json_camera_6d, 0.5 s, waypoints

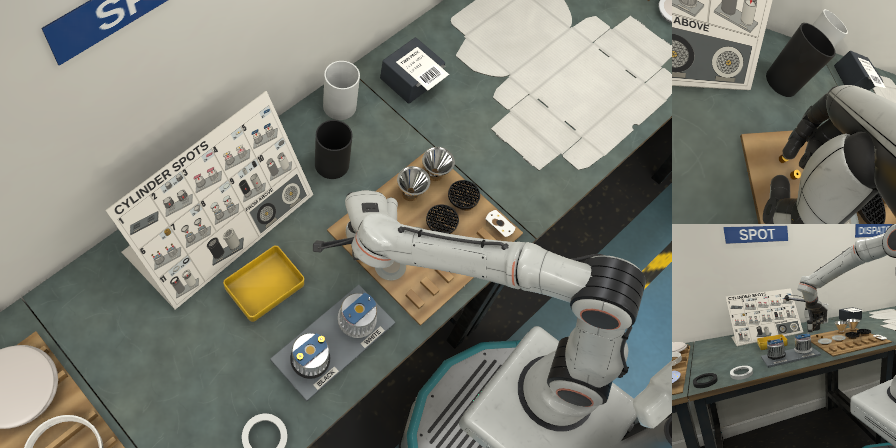R 46 30 1686, -4 46 89, -3 -89 46, 12, tips 24 43 155, 24 90 157, 9 62 105, -14 57 94, -31 55 84. Base. Camera 1566, 4 -45 -89
{"arm": {"position": [0.046, 0.030, 1.686], "rotation": [-0.999, 0.010, -0.045, -0.029, -0.889, 0.457], "gripper": 0.012, "thumb": [0.024, 0.043, 0.155], "index": [0.024, 0.090, 0.157], "middle": [0.009, 0.062, 0.105], "ring": [-0.014, 0.057, 0.094], "little": [-0.031, 0.055, 0.084]}, "base": [0.000, 0.000, 0.000]}

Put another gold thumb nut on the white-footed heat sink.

{"arm": {"position": [0.063, -0.004, 1.720], "rotation": [-0.995, 0.066, -0.077, -0.094, -0.892, 0.443], "gripper": 0.012, "thumb": [0.024, 0.043, 0.155], "index": [0.024, 0.090, 0.157], "middle": [0.009, 0.062, 0.105], "ring": [-0.014, 0.057, 0.094], "little": [-0.030, 0.056, 0.084]}, "base": [0.000, 0.000, 0.000]}
